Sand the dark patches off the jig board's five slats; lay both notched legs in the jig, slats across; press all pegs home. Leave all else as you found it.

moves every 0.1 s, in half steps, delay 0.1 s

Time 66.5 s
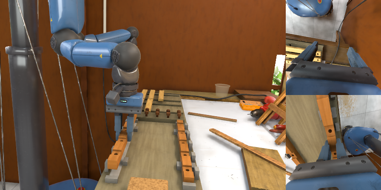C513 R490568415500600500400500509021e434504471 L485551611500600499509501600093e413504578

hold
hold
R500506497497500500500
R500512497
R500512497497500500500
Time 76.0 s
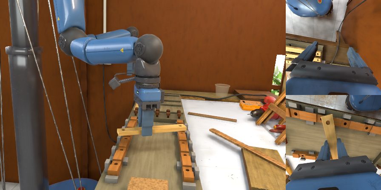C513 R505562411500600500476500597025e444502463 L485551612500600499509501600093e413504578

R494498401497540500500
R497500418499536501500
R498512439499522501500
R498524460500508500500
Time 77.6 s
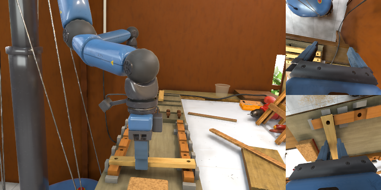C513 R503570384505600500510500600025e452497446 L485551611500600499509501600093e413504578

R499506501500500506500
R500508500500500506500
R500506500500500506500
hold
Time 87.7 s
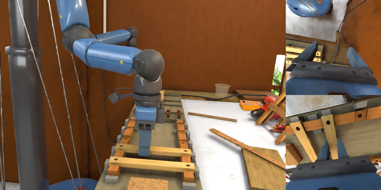C513 R505571403500600500509500600025e448501457 L485551612500600499509501600093e413504578

hold
hold
hold
hold
R500472500
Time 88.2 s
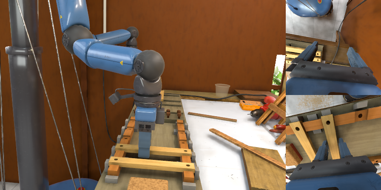C513 R505571402499600500509500600036e448501457 L485551611500600499509501600093e413504578

R501446504
R504448524500494500500
R506464547500486500500
R509480574500480500500
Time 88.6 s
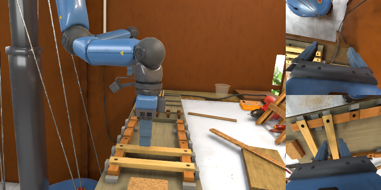C513 R505563405500600500507500600036e447501459 L485551611500600499509501600093e413504578

R514494597500474500500
R516500611501468499500
R516500617501466499500
R516500619501468501500
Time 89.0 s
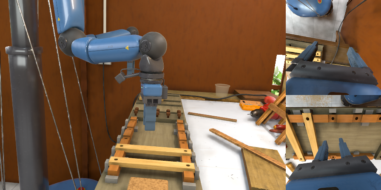C513 R508560425500600500488500599036e440503468 L485551612500600499509501600093e413504578

R516502619501468501500
R516502619501466499500
R516500619501466499500
R516500619503468500500
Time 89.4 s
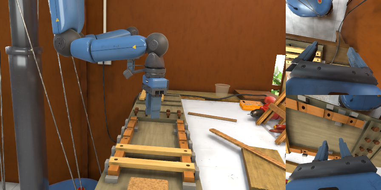C513 R512560451500600499463501593036e434504473 L485551611500600499509501600093e413504578

R519500619503468500500
R519500619501466499500
R519500619500466500500
R518502621501468501500
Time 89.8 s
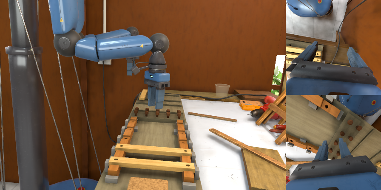C513 R515560478500600499441501580036e435504474 L485551611500600499509501600093e413504578

R519500619503468500500
R519500619503466500500
R518500621503466500500
R519500622501468499500
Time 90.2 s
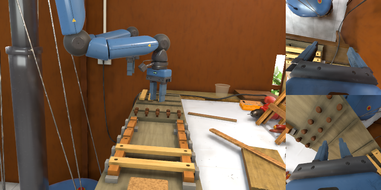C513 R519560504500600499422500563036e443503478 L485551611500600499509501600093e413504578

R520498621501468499500
R519498619501466501500
R519500619501466501500
R518500621501466499500
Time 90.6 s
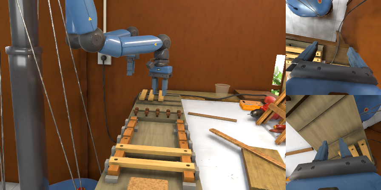C513 R523561530500600499409500541036e455499488 L485551611500600499509501600093e413504578

R518498618501468499500
R515498601501470501500
R512502582501472501500
R510516557501482499500
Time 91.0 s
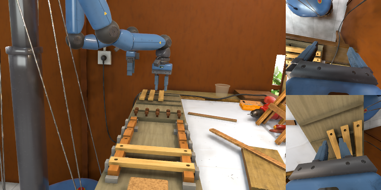C513 R526561556500600499402500517036e466491504 L485551612500600499509501600093e413504578

R506528536
R504528516
R501518504
R500508500
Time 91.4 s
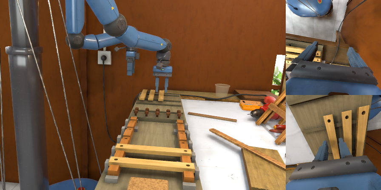C513 R527566565500600499400500509036e472485512 L485551612500600499509501600093e413504578

R499502499
hold
hold
R501514499
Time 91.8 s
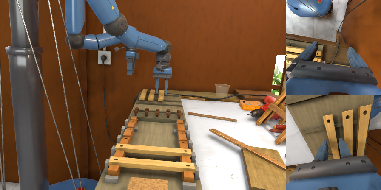C513 R527567565500600500400500510036e472485512 L485551611500600499509501600093e413504578

R501528499
R500528500
R501520501500500500464
R500514500
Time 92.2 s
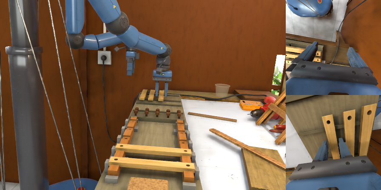C513 R528572565500600500400500510036e474483514 L485551612500600499509501600093e413504578

hold
hold
hold
hold
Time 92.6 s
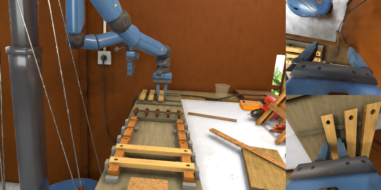C513 R528573565500600500400500510025e475481515 L485551612500600499509501600093e413504578

R500500500
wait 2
R499472499
R499446493
R495446474500506500500
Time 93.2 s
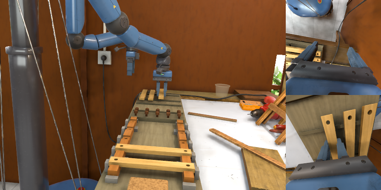C513 R528569564500600500400500510025e473483513 L485551612500600499509501600093e413504578

R492458453500514500500
R488478426500524500500
R486494406499530501500
R483500392499534501500
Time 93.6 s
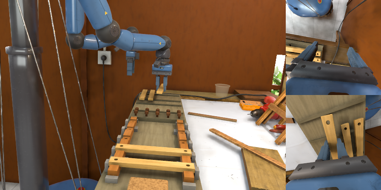C513 R526562552501600500403501523025e466492503 L485551612500600499509501600093e413504578

R482500388500536500500
R482502388500536500500
R484500386499536501500
R484500386499536501500
